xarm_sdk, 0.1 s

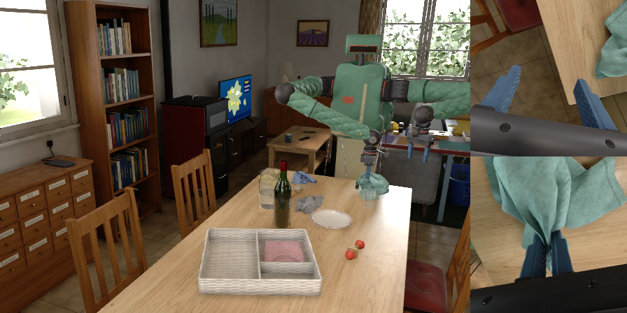R 545 166 93, 0 0 -100, 100 10 0, 8. L 635 391 251, 0 0 -100, -49 -87 0, 66. Base. Camera 2613 394 811, -86 -42 -30, -44 90 0
right.set_servo_cartesian([545.1, 166.3, 93.0, -179.9, 0.0, 95.6])
right.set_gripper_position(62)
left.set_servo_cartesian([635.0, 391.4, 251.0, 180.0, 0.1, -29.5])
left.set_gripper_position(512)
base.move(0.0, 0.0, 0.0)

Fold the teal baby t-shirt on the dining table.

right.set_servo_cartesian([542.7, 146.9, 116.0, -179.8, 0.1, 95.6])
right.set_gripper_position(45)
left.set_servo_cartesian([635.2, 391.0, 251.1, 180.0, 0.1, -29.5])
base.move(0.1, 0.1, 0.0)
